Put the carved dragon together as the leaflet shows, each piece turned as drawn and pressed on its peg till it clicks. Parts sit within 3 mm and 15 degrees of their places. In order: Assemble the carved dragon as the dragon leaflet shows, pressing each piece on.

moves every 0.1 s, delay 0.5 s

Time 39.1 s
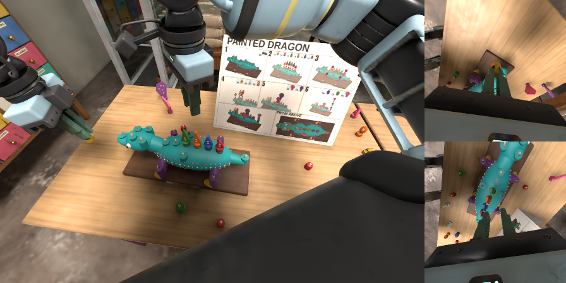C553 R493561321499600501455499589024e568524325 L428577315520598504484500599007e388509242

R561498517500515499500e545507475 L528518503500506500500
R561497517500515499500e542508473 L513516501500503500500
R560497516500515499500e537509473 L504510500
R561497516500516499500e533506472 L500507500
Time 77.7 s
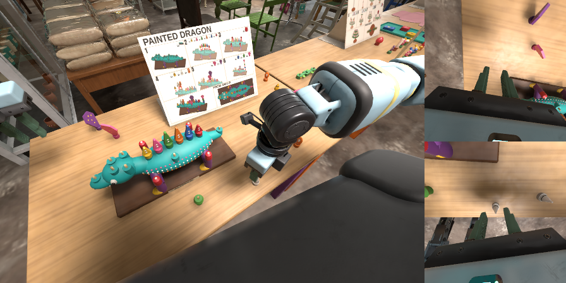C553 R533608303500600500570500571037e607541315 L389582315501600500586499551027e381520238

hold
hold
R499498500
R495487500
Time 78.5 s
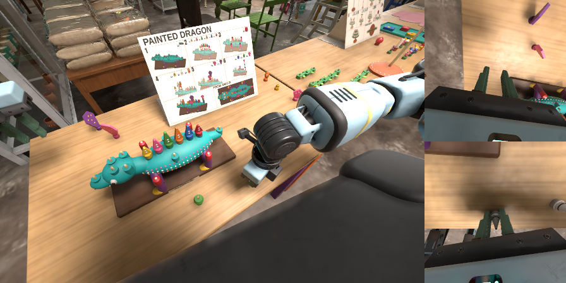C553 R533618303500600500570500571020e606545315 L389582315501600500586499551027e381520238

R440469497
R438472496500498500500e434482510
R437475495500498500500e434482504
R437476496500498501500
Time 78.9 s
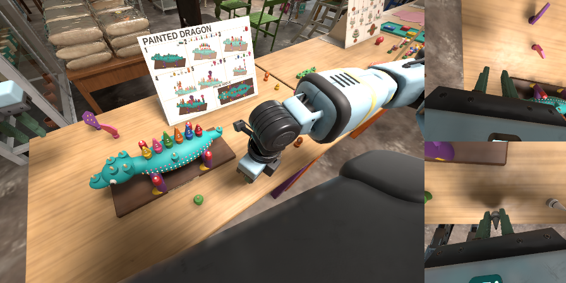C553 R526608302500600500570500571020e600539318 L389581315500600500586500551027e380520238

R437478496500498501500
R436478496
R436480496501499501500e441490484
R435481496501498501500e441491478
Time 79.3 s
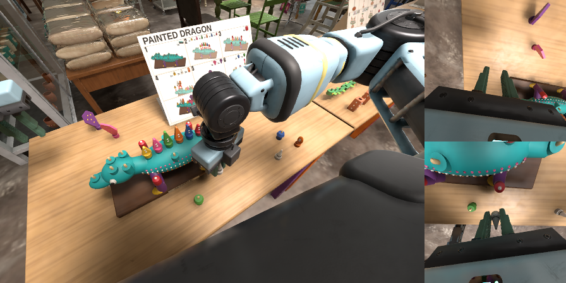C553 R501594301500600500568500573020e572532326 L389581315500600500586500551027e381520238

R437485496e445494475
R449492497500498501500e455499477
R463497499e467500481
R481504500
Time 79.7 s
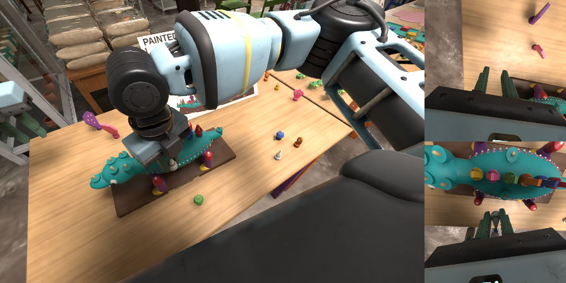C553 R469583298500600500566500575020e539526321 L389582315500600500586500551027e381520238

R494507501
R500506502
R501505501
R501503501
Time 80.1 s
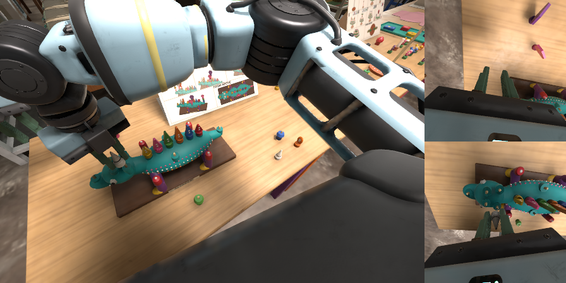C553 R445578297500600499564500577020e519525311 L389582315501600500586499551027e381520238

hold
hold
hold
R500502500
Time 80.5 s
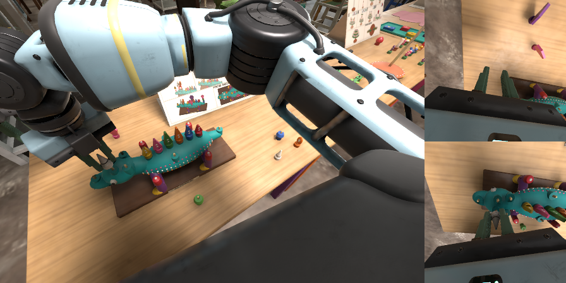C553 R442580296499600500564501577020e518526311 L389582315500600500586500551027e381520238

R500505500
R500508500
R500511500
R500512500
R500512500
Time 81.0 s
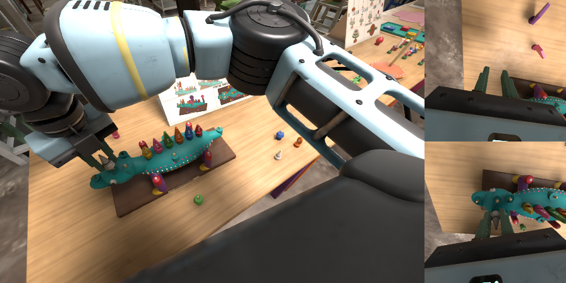C553 R442581297499600500564501577020e518527311 L389582315501600500586499551027e381520238

R501510500
R501509500
R501505501500500499500
R501502501
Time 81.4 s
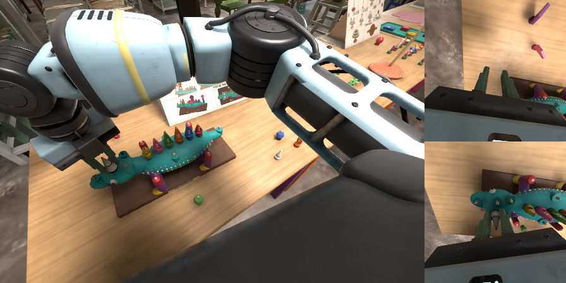C553 R442585297500600500564500577020e518529311 L389582315501600500586499551027e381520238

R500501501
hold
hold
R501501501500500500510
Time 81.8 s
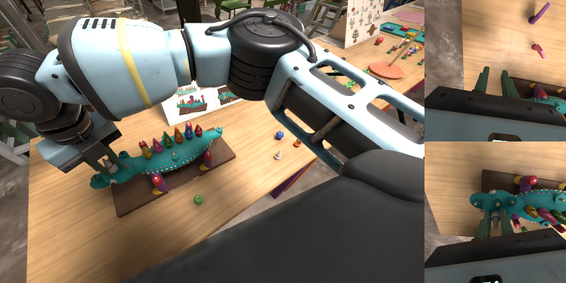C553 R442585297499600500564501577020e518530312 L389582315500600500586499551027e381520238

R501501501500500500507
hold
hold
R499492499
R499479500
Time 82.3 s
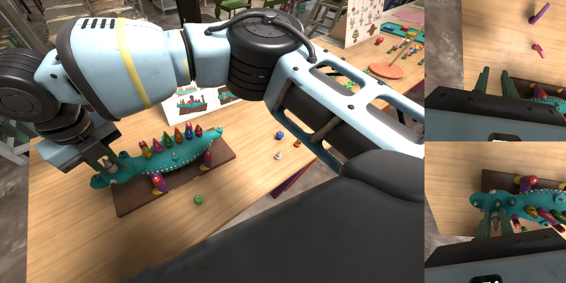C553 R442585297499600500564501577022e518530312 L389582315501600500586499551027e381520238

R505469502500500500509
R516465504500499499500e514478504
R531470508500497500500
R547479512500496500500
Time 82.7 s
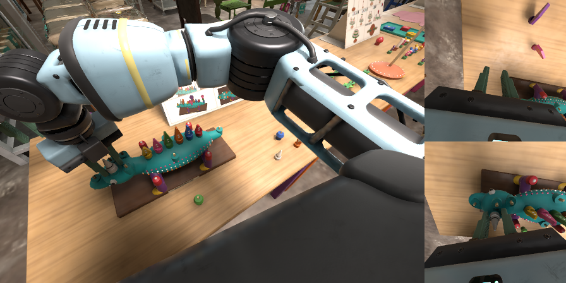C553 R442585297500600500564500577027e518530312 L389582315501600500586500551027e381520238

R558488515500495500500
R562495516500494499500e558497520
R563501515499494499500e560500516
R562505515499495499500
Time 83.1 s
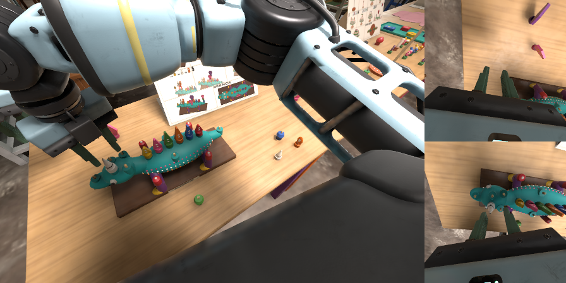C553 R449570299500600500562500579036e525521314 L389581315501600500586499551027e381520238

R562509515499495499500
R562511515500494499500
R562513515500494499500e566511497
R562515515499494500500
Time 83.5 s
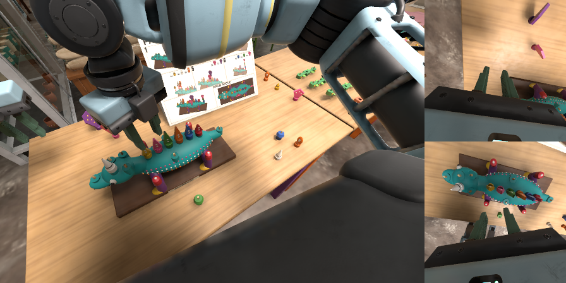C553 R475567305499600501555500583036e550520323 L389582315501600500586499551027e381520238

R561517515499494500500
R560519515500495499500
R558521514500495499500
R557525514500495499500e556514470
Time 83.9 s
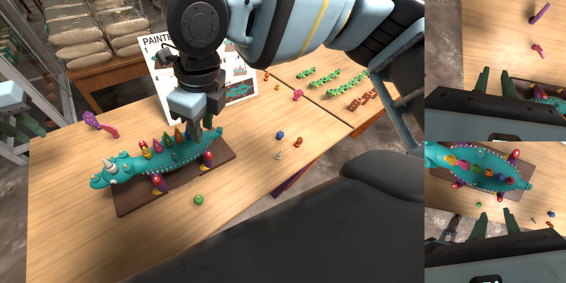C553 R499571311500600501549500587036e570524325 L389582315501600500586499551027e381520238

R555529513500495499500
R552534513500495500500
R543537510500496500500
R529537507
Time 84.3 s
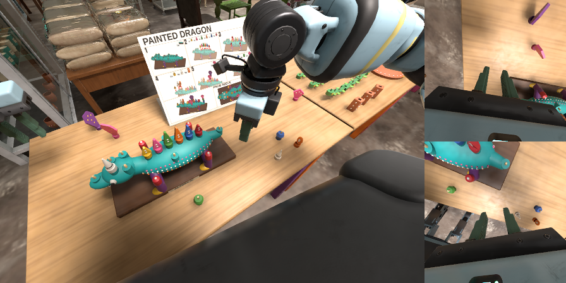C553 R528580318500600500541500591036e605533316 L389582315501600500586499551027e381520238

R515529503500499499500
R506518501
R501510501
R500505500
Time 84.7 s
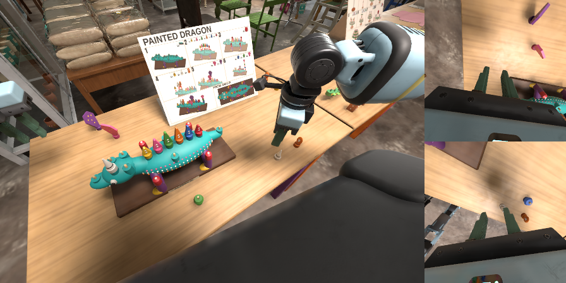C553 R549593323500600500535500594036e621538305 L389582315501600500586499551027e381520238

hold
R499500500
hold
hold
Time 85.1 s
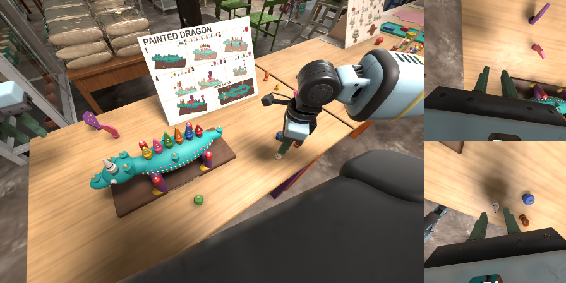C553 R555604325500600500533500594036e627542299 L389582315501600500586499551027e381520238

hold
R500511500
R500522499500499501500
R500528499
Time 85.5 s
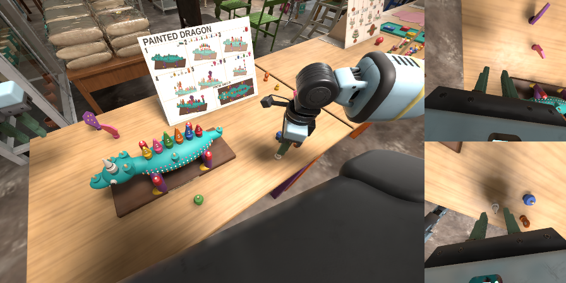C553 R554605325500600500534500594036e626542299 L389582315501600500586499551027e381520238

R500527500
R500519500
R500509500500500500464
R500503500
hold
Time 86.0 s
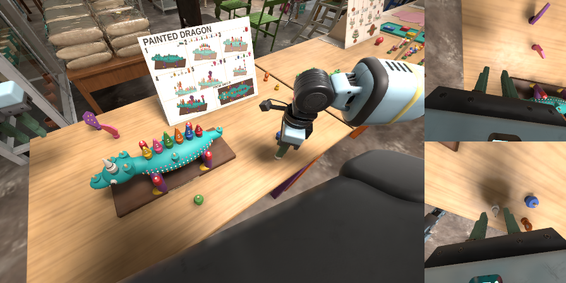C553 R554611325500600500533500594036e626545299 L389582315501600500586499551027e381520238

hold
hold
hold
hold
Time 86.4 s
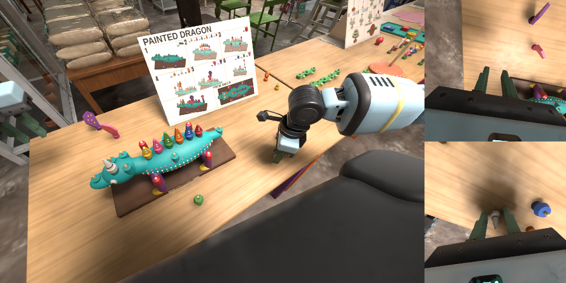C553 R554617325500600500533500595036e625546300 L389582315501600500586500551027e381520238

hold
R500498500
R497486500
R492473499e497490504
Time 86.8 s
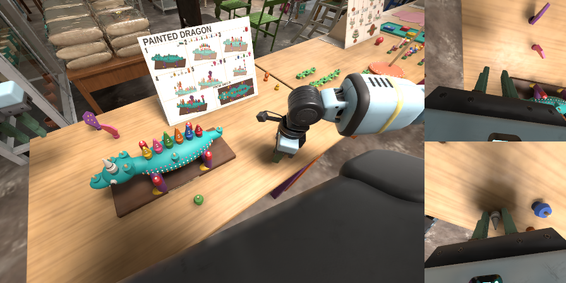C553 R554618325500600500533500595019e625546300 L389582315501600500586500551027e381520238

R479464496
R465459493
R454460492
R449464491e456486533
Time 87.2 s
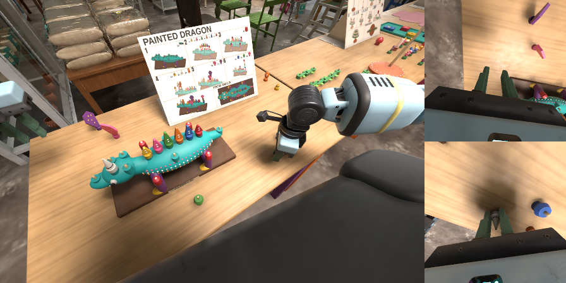C553 R554617324500600500533500594019e625546300 L389582315501600500586500551027e381520238

R447469490e452484531
R445471490500501500500e445486529
R444474490e443484524
R442476489
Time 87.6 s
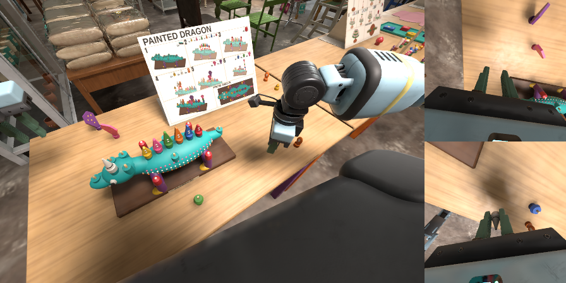C553 R540598322500600500533500595019e616541309 L389582315500600500586500551027e381520238

R441477489
R442482488
R441481489e438486504
R441483489e441485498
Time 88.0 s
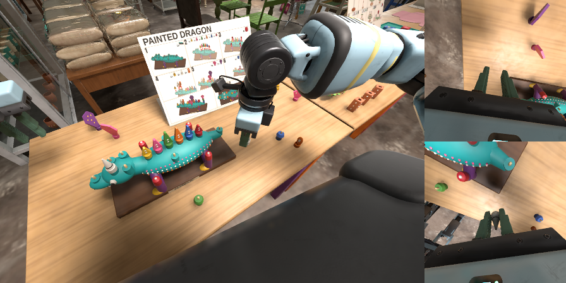C553 R516585317500600500533500594019e593534321 L389582315501600499586500551027e381520238

R440485489
R439486489501500501500
R439490489
R439494489e441494479
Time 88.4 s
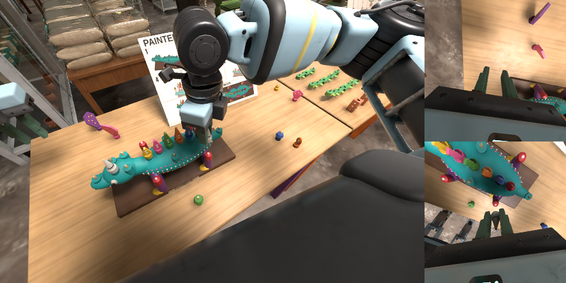C553 R494578313500600500533500594019e572531326 L389583315500600500586500551027e381521239

R440501489e444496475
R444508490
R459518493
R477524497
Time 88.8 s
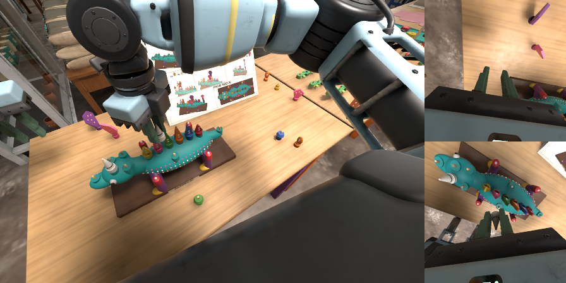C553 R464570307500600500533500594019e539524321 L389582315500600500586500551027e381520238

R490520500
R498512500
R500506501
R500505501
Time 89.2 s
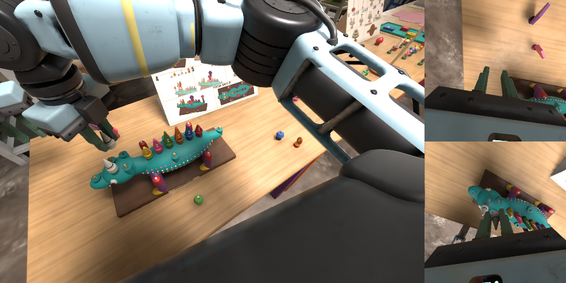C553 R441574303501600500533500594019e517525310 L389582315501600500586499551027e381520238

hold
hold
hold
R500502500
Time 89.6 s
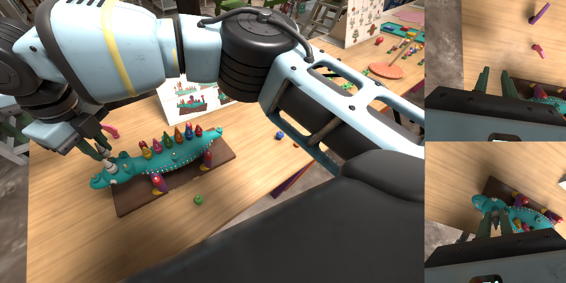C553 R438580303500600500533500594019e515529309 L389582315500600500586500551027e381520238

R500504499
R500505499
R500506500
R500508500
R500510500
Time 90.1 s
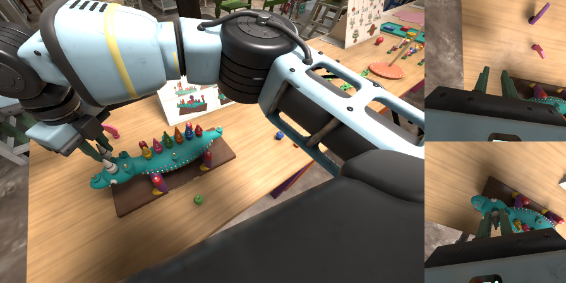C553 R438580303500600500533500594019e515529309 L389582315501600500586499551027e381520238

R500511500
R500511500
R500512500
R500510500
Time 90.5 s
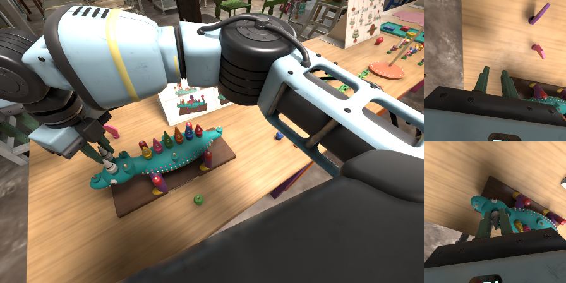C553 R438583302500600500533500594019e515531310 L389582315501600500586499551027e381520238

R500506500
R500503500
hold
hold
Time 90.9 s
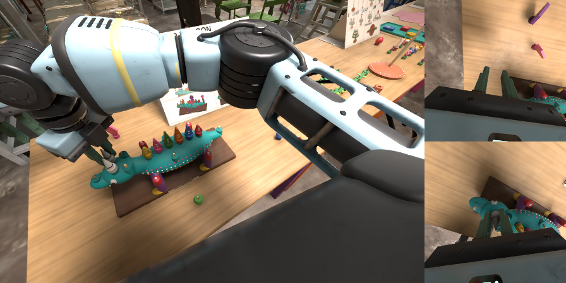C553 R438585303499600500534500594019e515532310 L389582315500600500586500551027e380520239

R500500500
hold
hold
hold
R500500500500500500510
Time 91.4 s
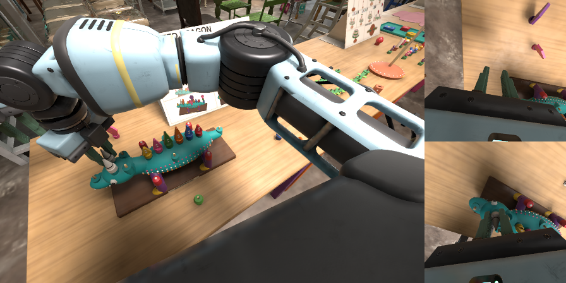C553 R438585303500600500534500594019e515532310 L389582315501600500586500551027e381520238

R500500500500500500508
R500499500
R500490500
R501477500
R507465502500501500500
R515459505500503500497
